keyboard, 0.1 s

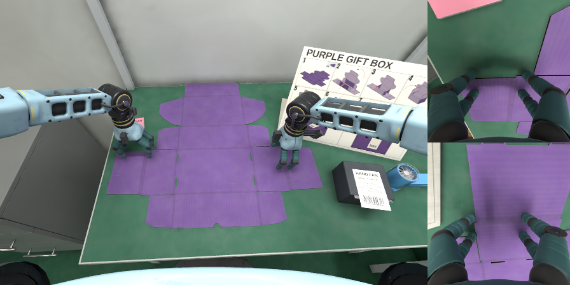R 233 626 353, 0 100 -7, 2 -7 -100, 73, tips 19 -45 131, 19 44 131, -19 44 131, -19 -48 131. L -266 626 370, 0 99 -16, 100 0 2, 73, tips 19 45 131, 19 -44 131, -19 -44 131, -19 43 132. Base. Head 0 57. Camera 643, 0 84 54, 100 0 0

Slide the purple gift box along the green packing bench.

R> a4 s11 x1 ring 0 1 -1 L> a4 s11 x2 thumb 0 -1 0
